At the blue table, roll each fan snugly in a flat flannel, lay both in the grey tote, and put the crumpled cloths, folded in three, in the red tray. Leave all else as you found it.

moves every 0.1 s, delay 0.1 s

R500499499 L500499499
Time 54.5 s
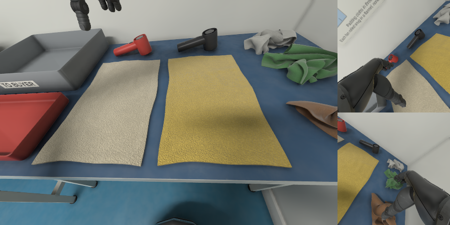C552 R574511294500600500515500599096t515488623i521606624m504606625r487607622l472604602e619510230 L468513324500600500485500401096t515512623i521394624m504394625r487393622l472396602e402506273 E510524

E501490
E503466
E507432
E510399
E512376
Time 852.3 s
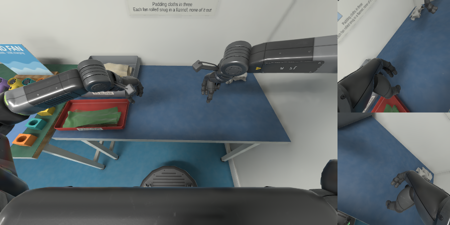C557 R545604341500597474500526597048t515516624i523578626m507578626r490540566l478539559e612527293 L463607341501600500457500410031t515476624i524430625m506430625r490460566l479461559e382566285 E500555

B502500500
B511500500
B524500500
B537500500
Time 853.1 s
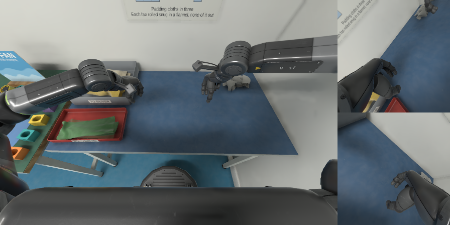C557 R545604342500597474500526597048t515516624i523578626m507578626r490540566l478539559e611527294 L463607342500600500457500410031t515476624i524430625m506430625r490460566l479461559e382566285 E500555

B543500500
B531500500
B517500500
hold
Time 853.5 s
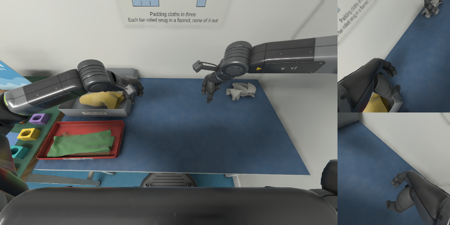C557 R545605340500597474500526597048t515516624i523578626m507578626r490540566l478539559e612527291 L463607340500600499457499410031t515476624i524430625m506430625r490460566l479461559e381566283 E500555

hold
hold
hold
hold
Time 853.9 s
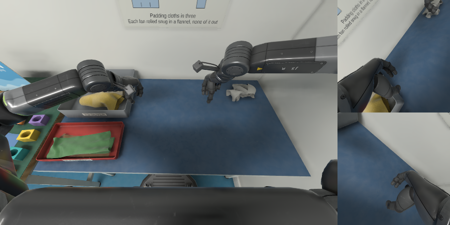C556 R545604341500597475500525597048t515516624i523578626m507578626r490540566l478539559e612527294 L463606341500600500457500410031t515476624i524430625m506430625r490460566l479461559e381566285 E500555

hold
hold
hold
hold
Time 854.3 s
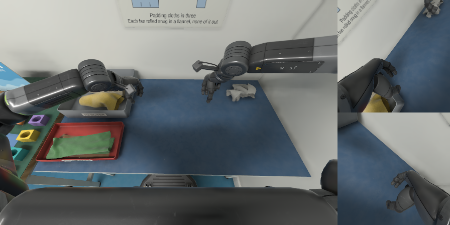C557 R545604341500597474500526597048t515516624i523578626m507578626r490540566l478539559e612527293 L463607341500600499457500410031t515476624i524430625m506430625r490460566l479461559e381566284 E500555

hold
hold
B504500500
B515500500
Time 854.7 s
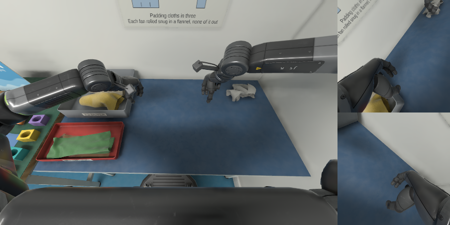C557 R545604341500597474500526597048t515516624i523578626m507578626r490540566l478539559e612527293 L463607341500600500457500410031t515476624i524430625m506430625r490460566l479461559e381566285 E500555

B527500500
B532500500
B527500500
B515500500
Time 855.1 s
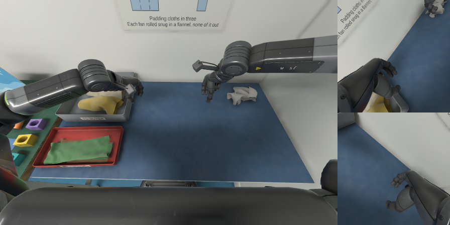C556 R545604342500597475500525597048t515516624i523578626m507578626r490540566l478539559e612527294 L463607342500600500457500410031t515476624i524430625m506430625r490460566l479461559e382566286 E500555

hold
hold
hold
hold
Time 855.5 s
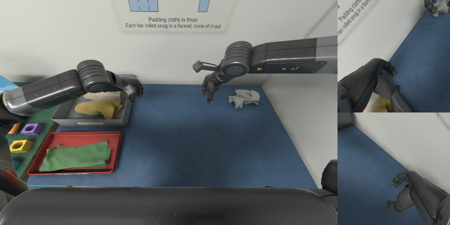C557 R545604340500597475500525597048t515516624i523578626m507578626r490540566l478539559e612527292 L463606340500600500457500410031t515476624i524430625m506430625r490460566l479461559e381566284 E500555

hold
hold
hold
hold
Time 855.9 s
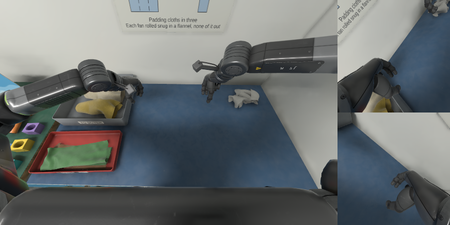C557 R545604341500597474500526597048t515516624i523578626m507578626r490540566l478539559e612527293 L463607341500600499457500410031t515476624i524430625m506430625r490460566l479461559e382566284 E500555

hold
R504501501500503499500t500506500i500494500m500494500 L500499499
R508505504499506498500
R514508507498511496500t500506500i500494500m500494500
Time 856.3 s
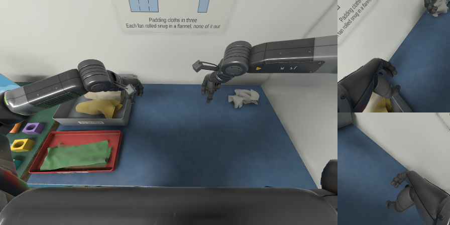C557 R545604341500597474501526597045t515517624i523577626m507577626r490540566l478539559e612527294 L463607341500600500457500410031t515476624i524430625m506430625r490460566l479461559e381566285 E500555

R518510508497514494500t500505500i500495500m500496500
R520511510497516493500t501507499i500495499m499496499r500500499
R520512509498516493500t500501500i500498500m500498500r500501500
R520512509498516494500t500499500r500501500
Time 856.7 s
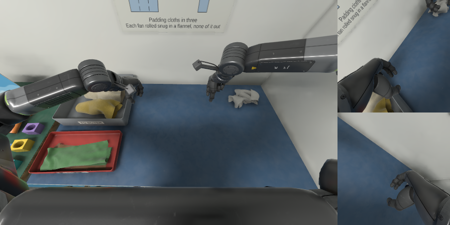C557 R551608344502596471519528594030t515524624i523569626m506570626r490540566l478539559e610528295 L463607341500600500457500410031t515476624i524430625m506430625r490460566l479461559e381566285 E500555

R520511509498515494500t500498500r500500501
R520511510497515494500
R520511510497516493500r500499500
R521511510498516493500
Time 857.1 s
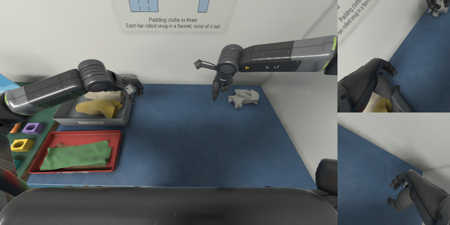C557 R559613348503594467540529587030t515524624i524569626m507569626r490540566l478539559e607529298 L463607341500600500457500410031t515476624i524430625m506430625r490460566l479461559e381566285 E500555

R520511509498516493500
R520511509498515494500e495516508
R520511509498515494500
R521512510497516494500
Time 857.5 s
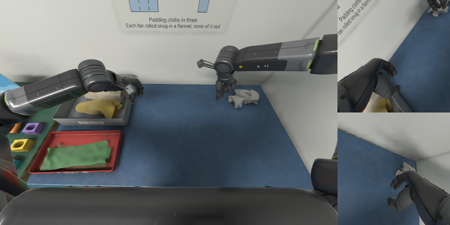C557 R567618352504593463560527575030t515524624i523569626m507569626r490540566l478539559e604533302 L463607341500600500457500410031t515476624i524430625m506430625r490460566l479461559e382566285 E500555

R521511510497516493500
R520512510497516493500
R520512509498516493500
R520512509498515494500
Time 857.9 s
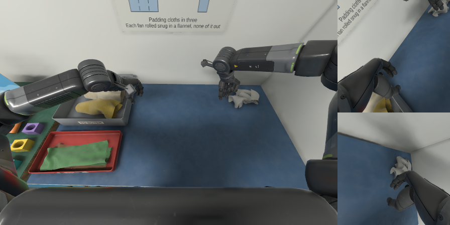C557 R574622356503591459577524559030t515524624i523569626m507569626r490540566l478539559e600538305 L463607341500600500457500410031t515476624i524430625m506430625r490460566l479461559e381566285 E500555

R521511509498515494500
R521511510498515493500
R520511510498515493500
R516509508498513495500
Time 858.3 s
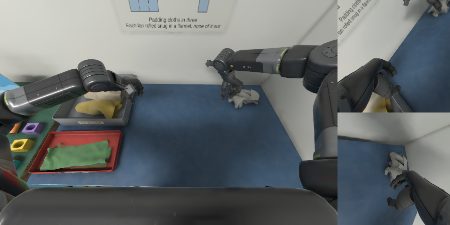C557 R582627360502590455589519542030t515524624i523569626m507569626r490540566l478539559e595543309 L463607341500600500457500410031t515476624i524430625m506430625r490460566l479461559e381566285 E500555

R513506505499510496500
R507503502
R503500500500502499500
hold
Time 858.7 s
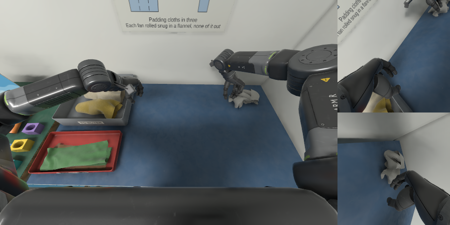C557 R587630362500589453595515528030t515524624i523569626m507569626r490540566l478539559e590548311 L463607341500600500457500410031t515476624i524430625m506430625r490460566l479461559e381566284 E500555

R500499499
hold
R500499500502500499500t500504501i500496500m500496500
R500499500505501496500
R500498501509502493500t500503499i500497499m500497499e503500499
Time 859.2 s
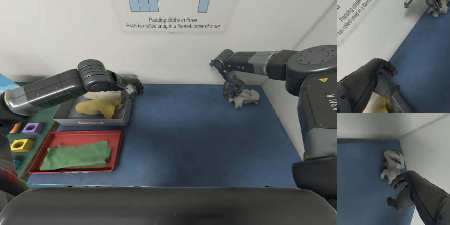C557 R587630363500589454595514528029t515525624i523569626m507568626r490540566l478539559e590548311 L463607341500600500457500410031t515476624i524430625m506430625r490460566l479461559e381566284 E500555

R499498502513504491500t500502500i500499500
R498498503515504489500
R498499503516504489500
R498499503516504489500
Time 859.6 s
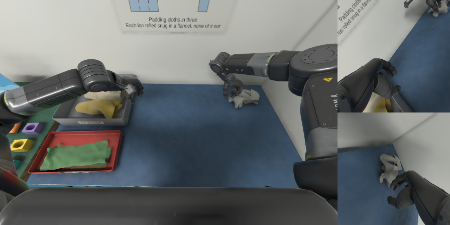C557 R588630364509594467597499525022t515528625i523566626m507565625r490540566l478539559e591547311 L463607341500600500457500410031t515476624i524430625m506430625r490460566l479461559e381566284 E500555

R499499502516504489500
R499499502515504489500
R499500502514504490500
R499500503513504491500
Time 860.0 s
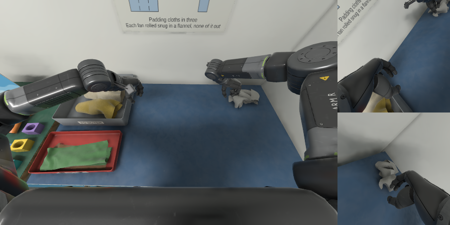C557 R587630366522597487596480518022t515528625i523566626m507565625r490540566l478539559e589547312 L463607341500600500457500410031t515476624i524430625m506430625r490460566l479461559e381566284 E500555

R499501502513504491500
R500501502512504491500
R500501502511503491500
R500501502511503492500
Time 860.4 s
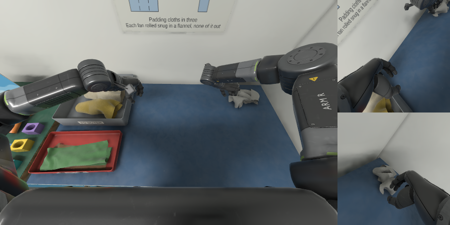C557 R588631368533594502594467508022t515528625i523566626m507565625r490540566l478539559e586549313 L463607341500600500457500410031t515476624i524430625m506430625r490460566l479461559e382566284 E500555

R500501502511503493500
R500501502510503493500
R500501502509502493500
R500502502508502494500
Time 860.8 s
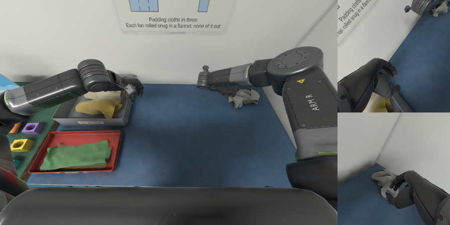C557 R588631370543589513590457499022t515528625i523566626m507565625r490540566l478539559e582552314 L463607341500600500457500410031t515476624i524430625m506430625r490460566l479461559e382566284 E500555

R500502502508502495500
R501502501507502495500
R501502501506502496500
R502501502505501497500
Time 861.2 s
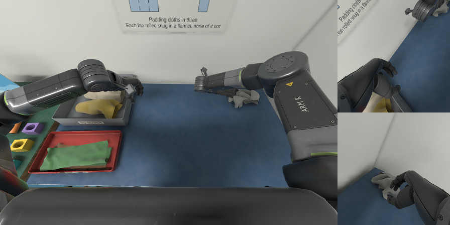C557 R588632371550584521586450492022t515528625i523566626m507565625r490540566l478539559e578555315 L463607341500600500457500410031t515476624i524430625m506430625r490460566l479461559e382566284 E500555

R502502502504501497500
R502502502503501497500
R501502501
R502502501501500499500
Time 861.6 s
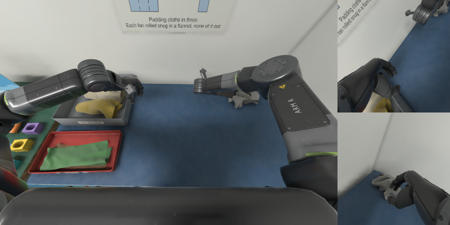C557 R589633372554580525584447488022t515528625i523566626m507565625r490540566l478539559e576558316 L463607341500600500457500410031t515476624i524430625m506430625r490460566l479461559e382566284 E500555

R503503501501500500500e503508498
R503505501e503511498
R505506501e503512498
R505508501e501512498
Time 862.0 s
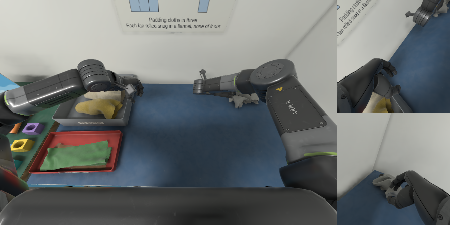C557 R590635373555580525584447487022t515528625i523566626m507565625r490540566l478539559e576561315 L463607341500600500457500410031t515476624i524430625m506430625r490460566l479461559e382566284 E500555

R506511501
R506512501
R507513500
R507511500
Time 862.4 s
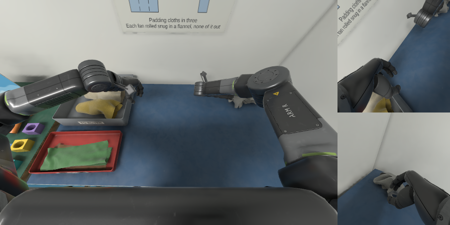C557 R592639374555580525584447487022t515528625i523566626m507565625r490540566l478539559e576565314 L463607341500600500457500410031t515476624i524430625m506430625r490460566l479461559e382566284 E500555

R506509500
R503506500
hold
hold
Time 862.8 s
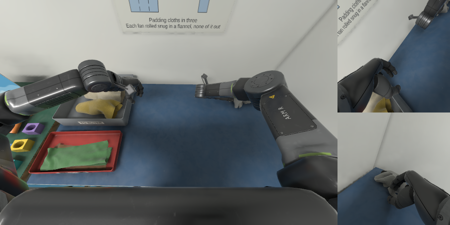C557 R594643374555580526584447487022t515528625i523566626m507565625r490540566l478539559e576568314 L463607341500600500457500410031t515476624i524430625m506430625r490460566l479461559e382566284 E500555

hold
R501499501
R502499502e501505499
R502500504e501508498
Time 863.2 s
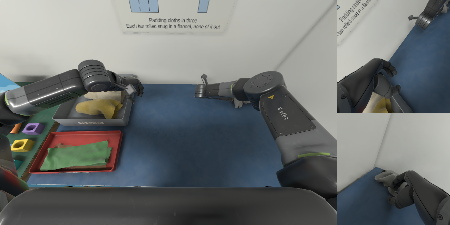C557 R594643375555580526584447487022t515528625i523566626m507565625r490540566l478539559e576568314 L463607341500600500457500410031t515476624i524430625m506430625r490460566l479461559e382566284 E500555

R503501504e499509499
R503500504e497505500
R502500502e498504500
R503499501
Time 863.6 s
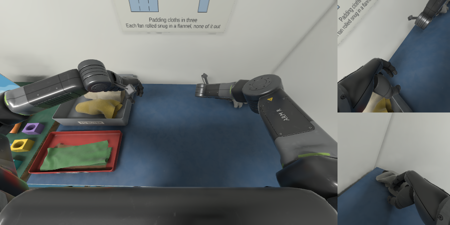C557 R594644376555580526584447487022t515528625i523566626m507565625r490540566l478539559e575571313 L463607341500600500457500410031t515476624i524430625m506430625r490460566l479461559e382566284 E500555

R504500500
R505499499
R506499499
R506499499
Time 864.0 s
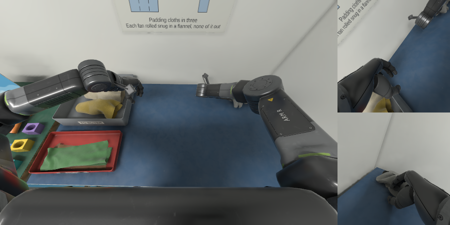C557 R596644377555580526584447487022t515529625i523566626m507565625r490540566l478539559e576571313 L463607341500600500457500410031t515476624i524430625m506430625r490460566l479461559e382566284 E500555

R506499499
R507499499
R507499499
R507499499
